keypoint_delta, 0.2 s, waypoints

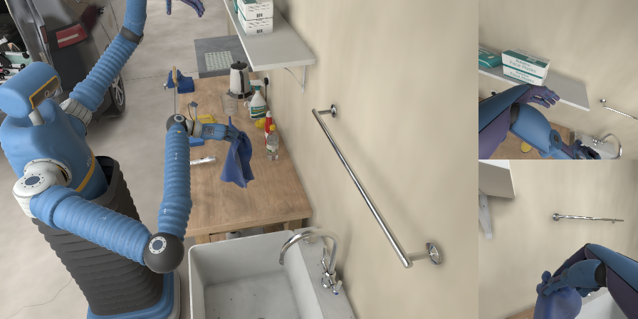R -59 785 1063, 61 64 46, 76 -32 -57, 3, tips 17 22 145, 15 43 143, 7 38 68, -9 36 57. L -222 374 1296, 43 53 -73, -79 -17 -59, 116, tips 15 27 139, 23 -111 142, 6 -111 142, -11 -112 137. Camera 1556, -4 65 76, 100 6 0

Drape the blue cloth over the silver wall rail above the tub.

R501500501503499497496502502t501538495i508466477m500500499r500500500 L500500499499500500499499501
